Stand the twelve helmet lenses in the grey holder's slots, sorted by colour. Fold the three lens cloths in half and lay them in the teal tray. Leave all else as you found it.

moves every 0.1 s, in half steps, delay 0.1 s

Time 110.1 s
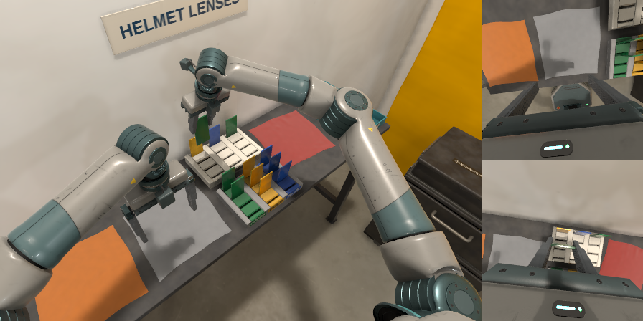C548 R471650421479594528578499562051e566608389 L455658343500600500578500563128e412604271

R571490411
R572498408
R571500407497500499500
R571500407
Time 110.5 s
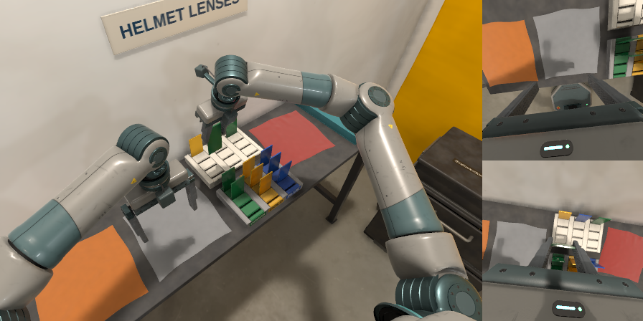C548 R482648407479594528578499562051e579607390 L455658343500600500578500563128e412604271

R573500406
R573500406e557496502
R573502406e552494500
R570506409e545494498
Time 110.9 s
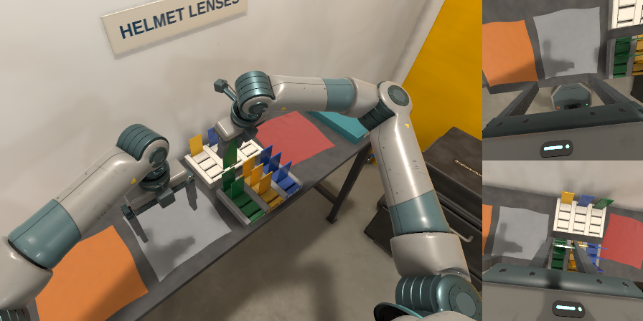C548 R494649392478594528578500562051e589606391 L455658343500600500578500563128e412604271

R562528421e539506501
R547556437
R528578460
R513588479
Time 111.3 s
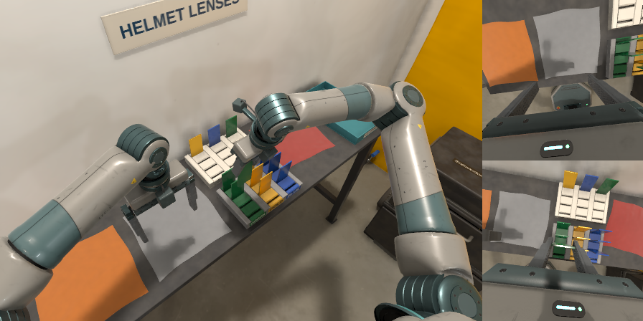C548 R503656381479594528578499562051e595608391 L455658343500600500578500563128e412604271

R504582494
R500576496
R501562497
R500552496
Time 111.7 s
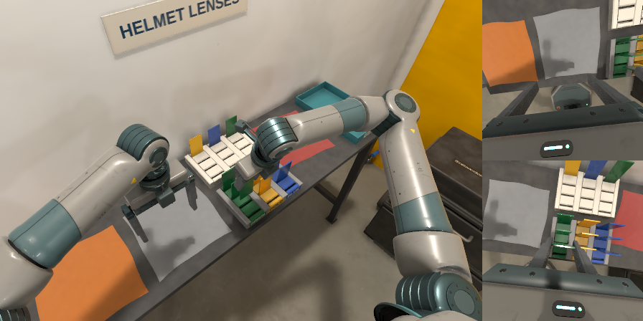C548 R504669380479594527578500562051e596616393 L455658343500600500578500563128e412604271

R501540497
R501530497
R501518497e501508502
hold
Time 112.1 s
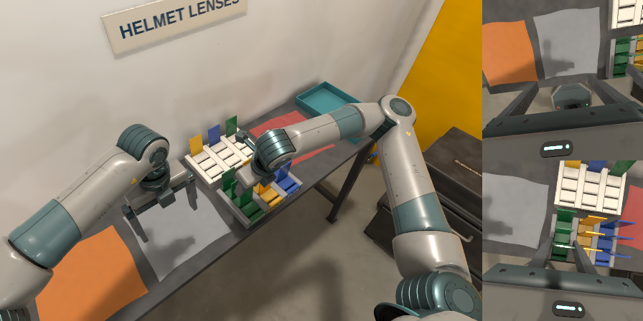C548 R504675380479594527578500562051e596619393 L455658343500600500578500563128e412604271

hold
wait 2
R499500498
R499504498
R499508498
